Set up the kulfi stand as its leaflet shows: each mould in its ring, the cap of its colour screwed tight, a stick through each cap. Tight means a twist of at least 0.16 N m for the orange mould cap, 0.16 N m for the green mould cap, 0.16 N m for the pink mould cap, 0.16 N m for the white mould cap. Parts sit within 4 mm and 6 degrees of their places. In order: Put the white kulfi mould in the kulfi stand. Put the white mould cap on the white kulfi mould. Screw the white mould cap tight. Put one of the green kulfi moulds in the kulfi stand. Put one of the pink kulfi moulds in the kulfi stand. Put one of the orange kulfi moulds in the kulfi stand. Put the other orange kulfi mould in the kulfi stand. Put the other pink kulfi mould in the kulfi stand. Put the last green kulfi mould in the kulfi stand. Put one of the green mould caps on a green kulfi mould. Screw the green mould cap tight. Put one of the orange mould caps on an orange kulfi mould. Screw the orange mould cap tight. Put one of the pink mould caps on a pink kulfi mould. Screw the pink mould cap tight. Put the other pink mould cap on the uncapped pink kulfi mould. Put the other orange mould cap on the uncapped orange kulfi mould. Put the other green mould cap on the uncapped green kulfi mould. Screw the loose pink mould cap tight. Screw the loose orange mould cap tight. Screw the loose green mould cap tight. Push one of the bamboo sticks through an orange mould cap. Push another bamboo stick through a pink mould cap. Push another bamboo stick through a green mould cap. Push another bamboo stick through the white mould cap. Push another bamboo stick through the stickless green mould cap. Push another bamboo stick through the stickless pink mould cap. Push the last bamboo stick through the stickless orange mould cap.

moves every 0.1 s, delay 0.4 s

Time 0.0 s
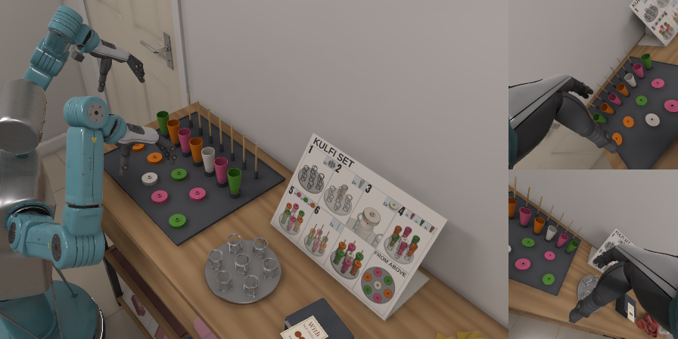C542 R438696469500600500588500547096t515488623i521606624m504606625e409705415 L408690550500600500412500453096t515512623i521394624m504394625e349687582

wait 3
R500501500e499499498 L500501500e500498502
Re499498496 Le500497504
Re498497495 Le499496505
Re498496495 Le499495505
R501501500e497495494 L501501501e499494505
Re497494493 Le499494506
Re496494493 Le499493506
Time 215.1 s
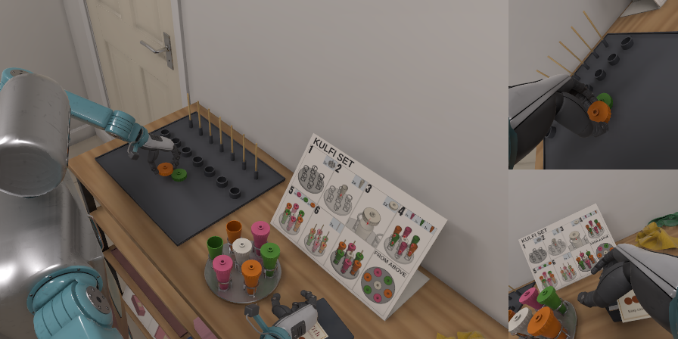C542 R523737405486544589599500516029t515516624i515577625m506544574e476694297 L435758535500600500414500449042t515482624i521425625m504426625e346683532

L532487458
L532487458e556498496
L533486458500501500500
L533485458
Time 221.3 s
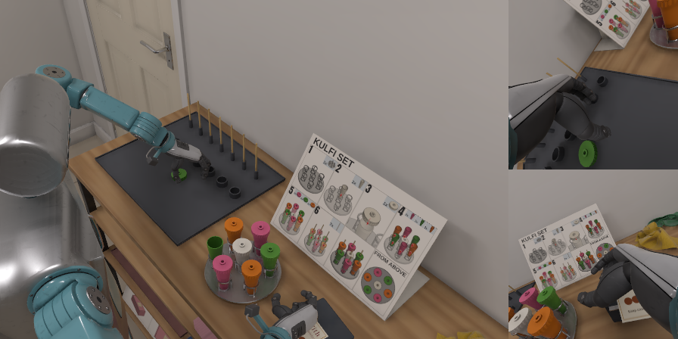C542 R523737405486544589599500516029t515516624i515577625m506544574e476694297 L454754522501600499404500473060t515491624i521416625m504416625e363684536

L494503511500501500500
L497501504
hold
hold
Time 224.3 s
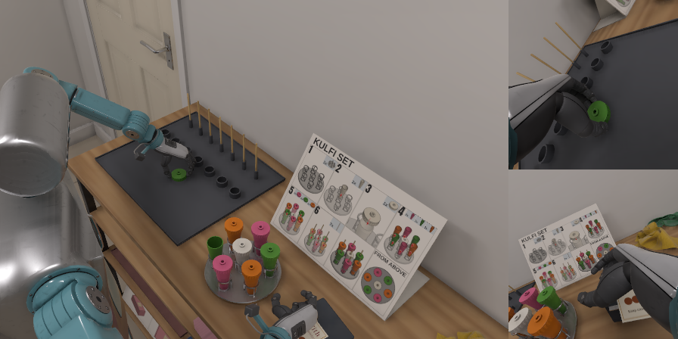C542 R523737405486544589599500516029t515516624i515577625m506544574e476694297 L442768540500600500402500480042t515482624i521425626m504425625e355685534

L516484459500511500500
L518483455500512500500
L518483454500513500500
L517483454500513500500e524494503
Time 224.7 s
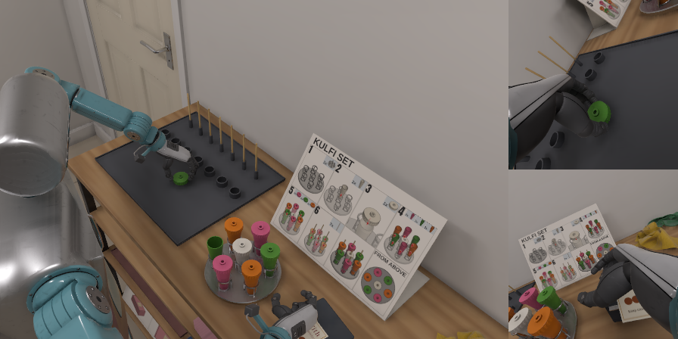C542 R523737405486544589599500516029t515516624i515577625m506544574e476694297 L446765532500600500401500488042t515483625i522425626m504426625e356685535

L517482454500512500500
L518482454500512500500
L518483454499512500500
L518483454499512500500
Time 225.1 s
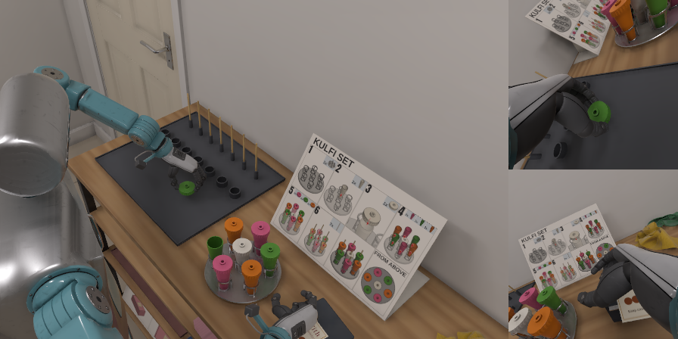C542 R523737405486544589599500516029t515516624i515577625m506544574e476694297 L453758513500600500400500506042t515483625i522425626m504426625e363685536

L517483454500512500500
L517483454500513500500e541491492
L518482454499513500500
L518482454499512500500
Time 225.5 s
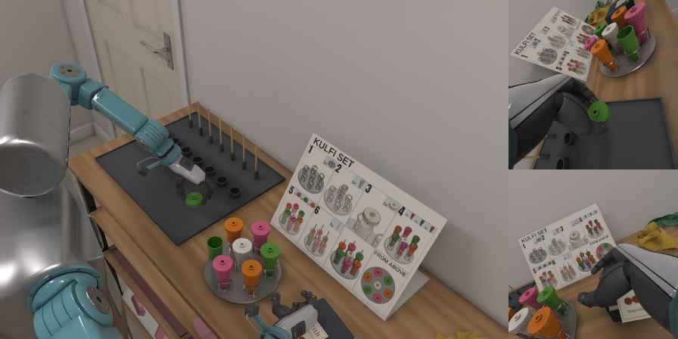C542 R523737405486544589599500516029t515516624i515577625m506544574e476694297 L461750493500600500403500524042t515483625i522425626m504426625e376683536

L517483454500512500500
L516485456500512500500
L515488460500511500500
L513493468499509499500e528494483
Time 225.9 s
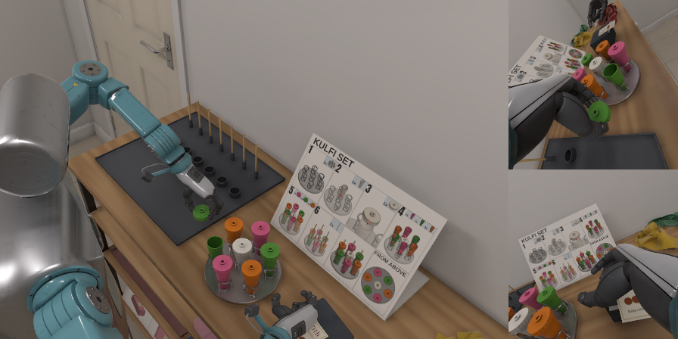C542 R523737405486544589599500516029t515516624i515577625m506544574e476694297 L468743474500600500409500541042t515483625i522425626m504426625e392679533

L509500477499506499500
L505504486500504500500t500486497i499509498m501504499
L502506494
L501505499
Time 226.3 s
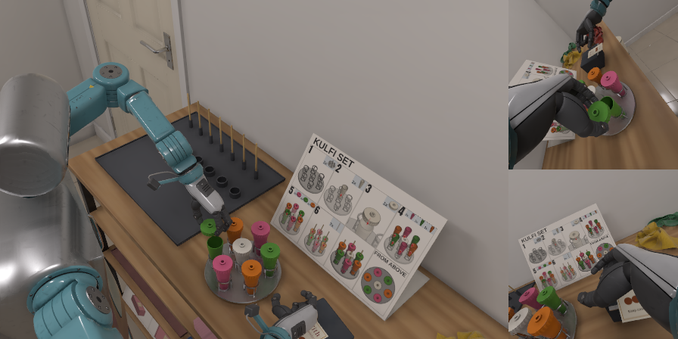C542 R523737405486544589599500516029t515516624i515577625m506544574e476694297 L475737456500600500417499556042t515483625i522425626m504426625e409677526

L500503500
L500501500
hold
hold
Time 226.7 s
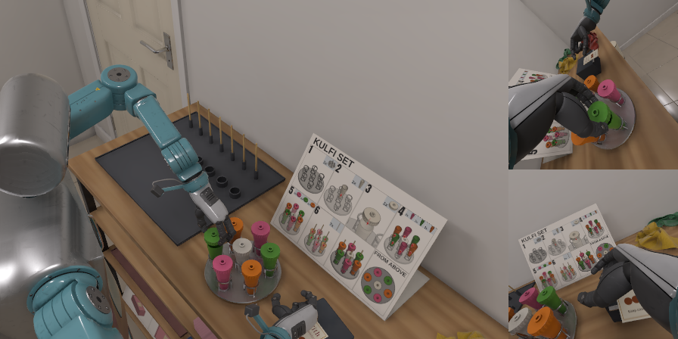C542 R523737405486544589599500516029t515516624i515577625m506544574e476694297 L477739450500600500420499560042t514483624i521426625m505426625e415676522

L500502501
L501504501499500500500
L501506501
L501508501499500500500
L500508501
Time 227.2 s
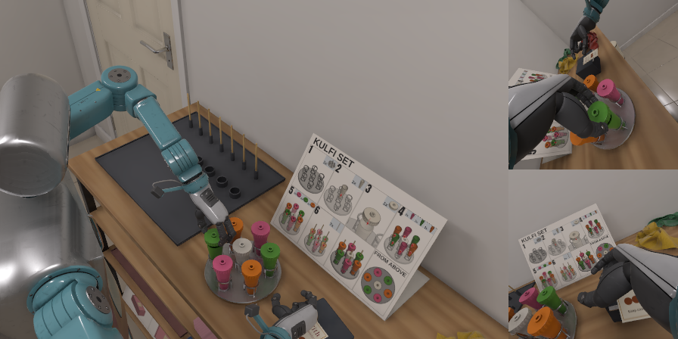C542 R523737405486544589599500516029t515516624i515577625m506544574e476694297 L477739450500600500420500560042t514483624i521426625m505426625e415677522

L500508500
L500506500
L500504500
hold
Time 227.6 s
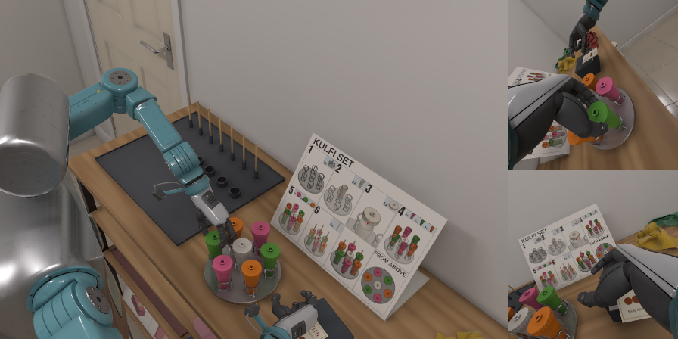C542 R523737405486544589599500516029t515516624i515577625m506544574e476694297 L477742451500600499420501560042t514483624i521426625m505426625e415679522

Lt502486498
hold
hold
Lt501493499i500504499m500502499
Lt499500500i500501500m500500501
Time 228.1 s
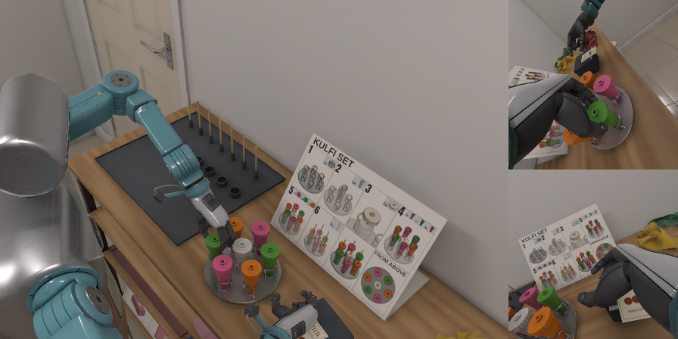C542 R523737405486544589599500516029t515516624i515577625m506544574e476694297 L478744451500600499420501560042t515483624i521426625m505426625e415680522

Lt500501500i500499500m500499500
Lt500502500i500498500m500498500
Lt500502500i500498500m500498500
Lt500502500i500497500m500497500
Lt500504500i500495500m500495500
Lt500502500
hold
Lt501500500
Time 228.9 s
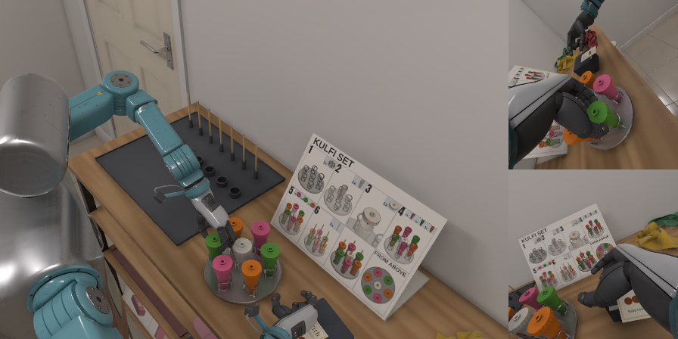C542 R523737405486544589599500516029t515516624i515577625m506544574e476694297 L477744451500600499420501560047t515485624i521423625m505423625e415681522

L500498500
L500494500
L500487500
L500479500
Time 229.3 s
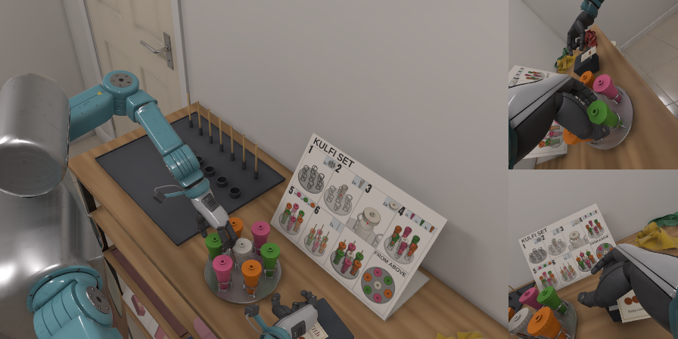C542 R523737405486544589599500516029t515516624i515577625m506544574e476694297 L477744451500600499420501560054t514488624i522418625m505419625e415681522

L500473500
L500471500
L500474500
L500481500e499486499
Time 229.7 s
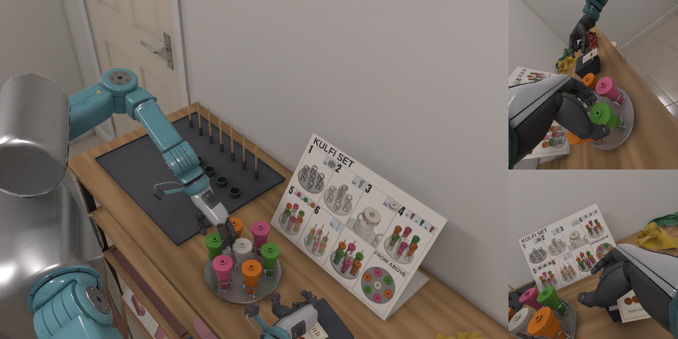C542 R523737405486544589599500516029t515516624i515577625m506544574e476694297 L477740451500600499420501560055t515488624i522418625m505419625e415679523

L500489500
hold
hold
hold
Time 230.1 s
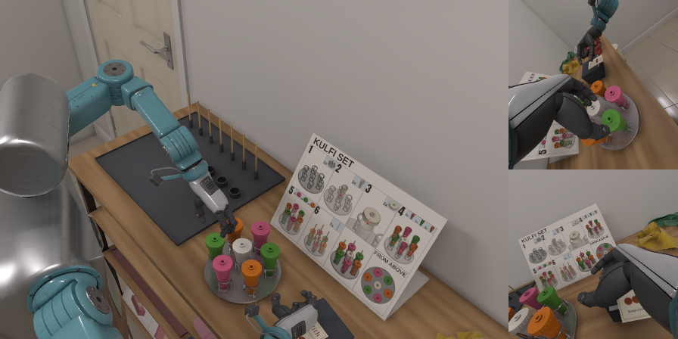C542 R523737405486544589599500516029t515516624i515577625m506544574e476694297 L477729451500600499420501560055t515488624i522418625m505418625e414673523

Rt500499500i501502501m500500501
Rt500493501i501509502m499501512
Rt500483501i503517501m498514535
Rt500477500i505524499m498537547
Rt500478498i503517498m499558538
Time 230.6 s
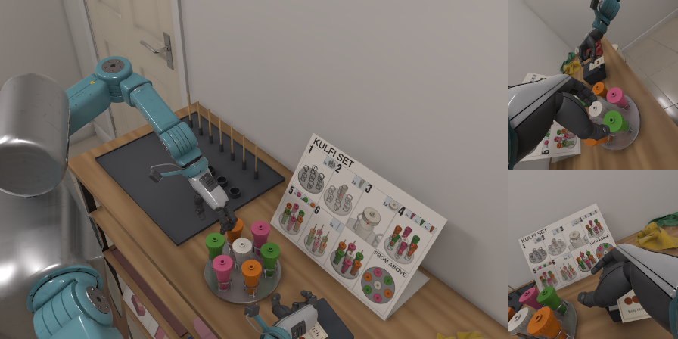C542 R523737405486544589599500516029t515516624i515577625m506544574e476694297 L477727451500600499420501560055t515488624i522418625m505418625e414670523

Ri504512497m500544518
Ri502504499m500527503
Rm500513499
hold
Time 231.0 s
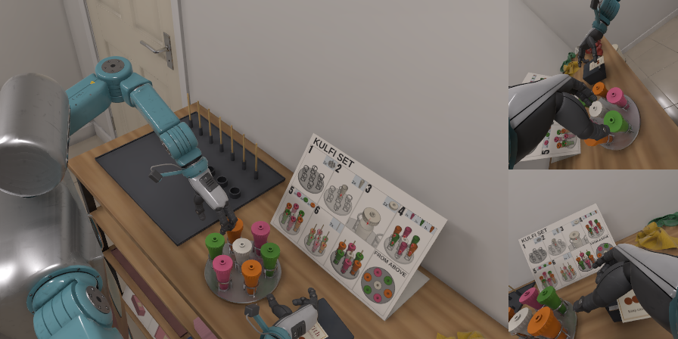C542 R523737405486544589599500516069t515497625i518599626m504564616e476694297 L477727451500600499420501560055t515488624i522418625m505418625e414670523

Rm500505500 Lt500501500i499499500m500501500
Lt500506501i498493501m500511495
Lt500514501i496485501m500530479
Lt500520500i495482500m501535460
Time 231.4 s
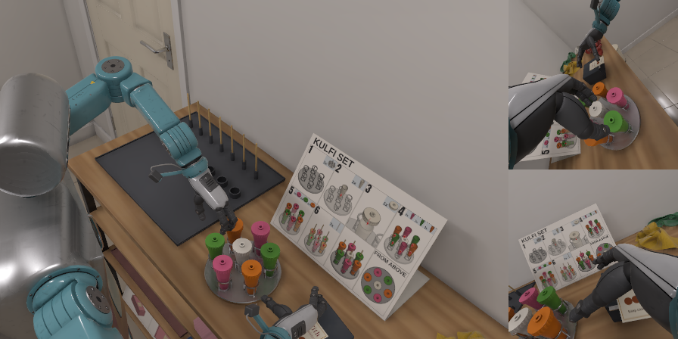C542 R523737405486544589599500516096t515488623i521605625m504603625e476694297 L477727451500600499420501560055t515488624i522418625m505418625e414670523

Lt500518498i496483497m502525457
Lt500512498m502510473
Lm501503490
Lm500501495
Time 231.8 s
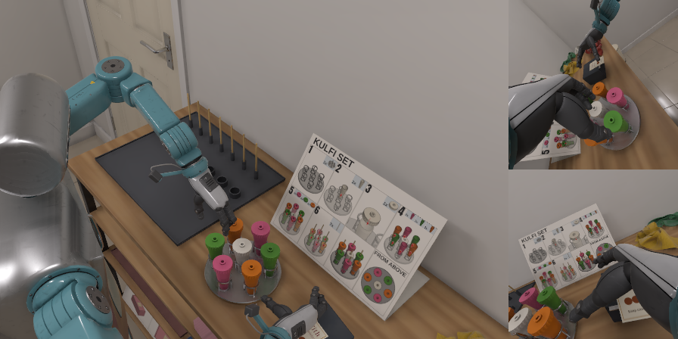C542 R523737405486544589599500516096t515488623i521605624m504606625e476694297 L477727451500600499420501560059t515497625i519407627m504439613e414670523

Lm500500496
hold
hold
hold
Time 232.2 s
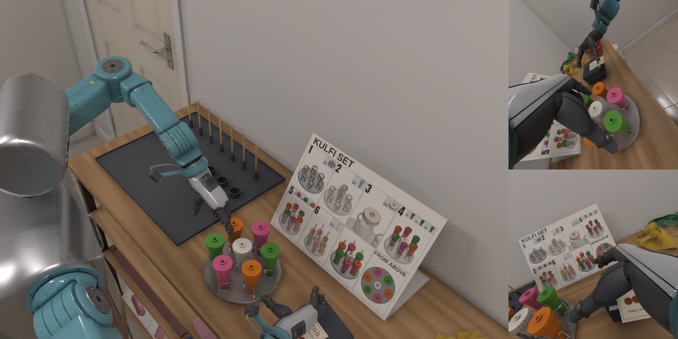C542 R523737405486544589599500516096t515488623i521605624m504606625e476694297 L477727451500600499420501560072t515512623i516394624m506457578e414670523

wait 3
R503498504499500498500 L504501503498499501500
R508496509498500496500 L509502508496498503500
R514492518496499492500 L516504515494496505500
R519489525495499489500t500502501i500497501m500497500 L522507521491494506500t500493502i499509502
R523485531494499486500t500508501i500492501m500492500 L527508526488493507500t500487502i499515502
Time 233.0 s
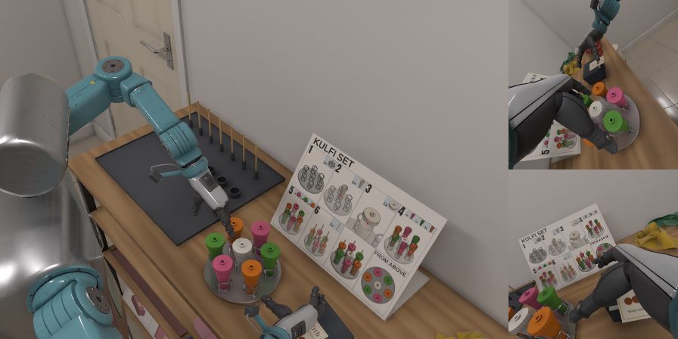C542 R523737405486544589599500516096t515488623i521605624m504606625e476694297 L477727451500600499420501560072t515512623i516394623m506456575e414670523

R526485534493499485500t500511501i500488501m500488500 L531510530486492508500t500484501i500517501
R523486533491498486500t500513501i500491500m500488500 L533510531486492508500i500513500
R518490531490497488500m500488500 L532511531486492508500t500491499i500512500
R511493528490495491500t500506500i500494499m500488500 L529511528485491507500t500490500i500507501
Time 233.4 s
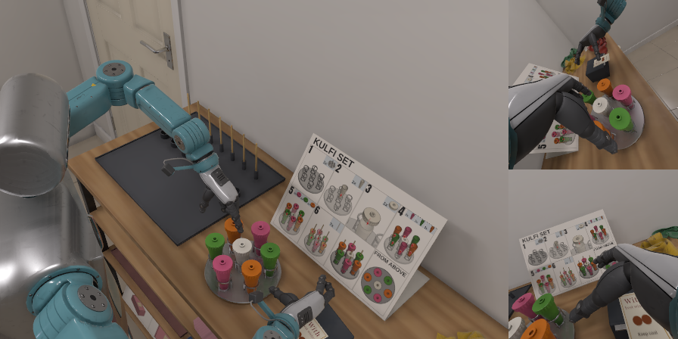C542 R528734412490549586598490517096t515488623i521605625m504606625e481695302 L483729456494599490417500555071t515512623i515396624m506456575e413674523

R505497525489493493500i500490500m500495500 L526512524485491507500t500493500i500506500
R502499523488493493500t500501498i500491500m500495500 L519513517485491506500t500495500i500505500
R501500523488493493500t500507499i500497500m500497500 L513515510485490505500t500496500
R500500523488492494500t500504500i500498500 L508516505485490505500
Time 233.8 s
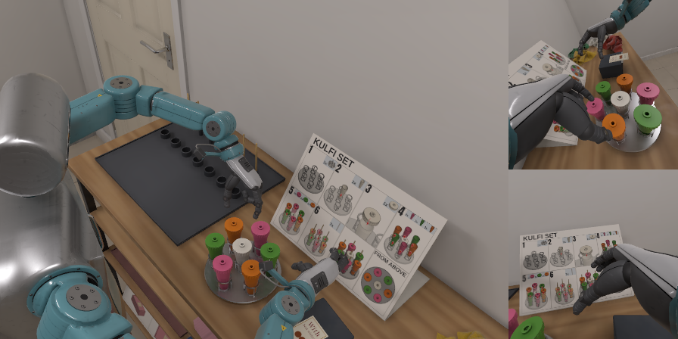C542 R538729425498561579594473522076t515501626i521592626m504592625e491696315 L496733468484593468411500545045t515495624i515415625m506456575e416685521

R500500522489492494500t500504500e513478526 L504516501485490505500t500496500e499517496
R499501520489491494500t500502500m500499500 L502517498485490504500t500499500i500503500m500500499
R497502518489490494500t500508500i500496500m500497500 L502517498485490503500t501494499i501508499m500500498
R494502516490490496500t500501500i500500499m500499500 L502517498484490503500t500499500i500501500m500500499
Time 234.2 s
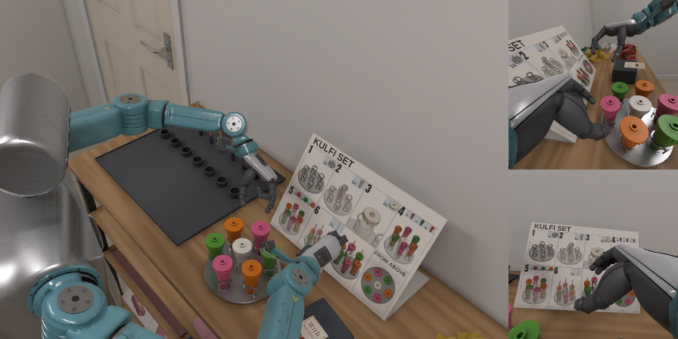C542 R540729435498573568588469537063t515505624i521583626m504584625e498690325 L505738475481582445406501533034t515488624i515422625m506456575e420694516

R492503514490489497500t500501500 L502516497484491503500i500497500m500500501
R490503513490488497500i500502500m500501500 L501515497486492502500m500500501
R490503512490487497500 L501513498488493501500
R490503511490487497500e498464532 L501510499491494500500e497510497
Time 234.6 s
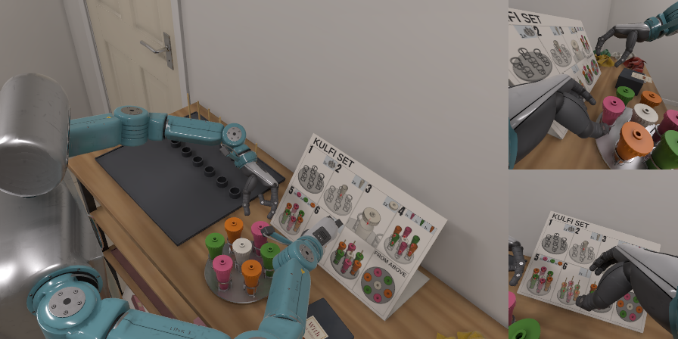C542 R539730444496584555579469553056t515511624i521582626m504582625e503681336 L506744474486566426402500519028t515484624i515425625m506456574e419703514

R491503511490487496500e496468533 L501506499494496500500e497508498
R491504512490488495500e496481527 L500503499
R490504512490487495500e500501517
R489504510491486496500
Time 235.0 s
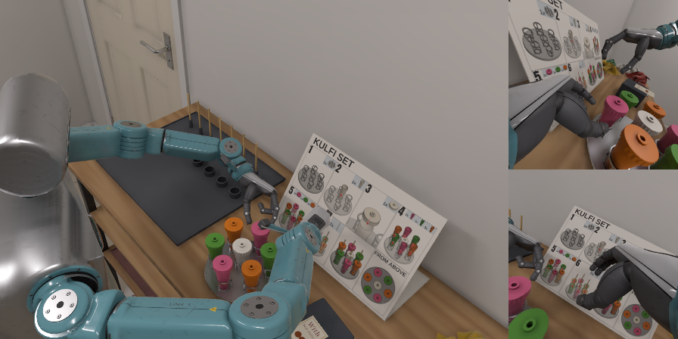C542 R535732449492591541566474570055t515512624i521582625m504582625e504669347 L507750472494549413400500507029t515484624i515423625m506457574e417712511

R488504509492485496500
R488504508493484496500
R488503507493484497500
R488503505494483498500
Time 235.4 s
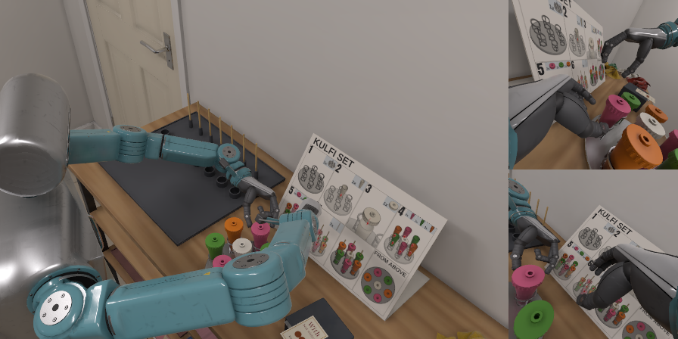C542 R531733453492596526551482584055t515512624i521582626m504582625e503661358 L508751472497544410400500504029t515484624i515423625m506457574e416714511

R488502504494482499500
R488502504495482499500
R488502504495482498500
R488503503494483497500
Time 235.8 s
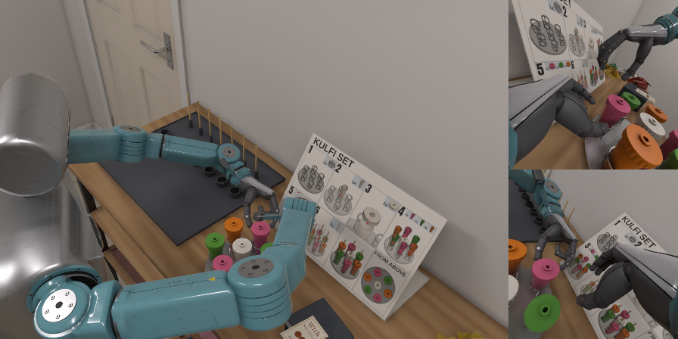C542 R526735456493599513529490595055t515512624i521582626m504582625e504668361 L508751472497544410400500504029t515484624i515423625m506457574e416714510

R488503504494483497500e497502515
R488502504495482497500e497502516
R488502504497482498500e497503513
R489502503498482498500
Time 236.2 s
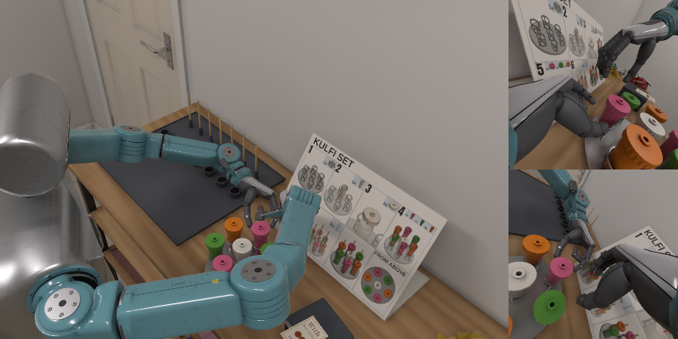C542 R521736457493600503503497600055t515512624i521582626m504582625e504674365 L508751472497544410400500504029t515484624i515423625m506457574e416714510

R490500502499482498500
R491499502500482499500
R492499502502482500500
R491499502502482501500
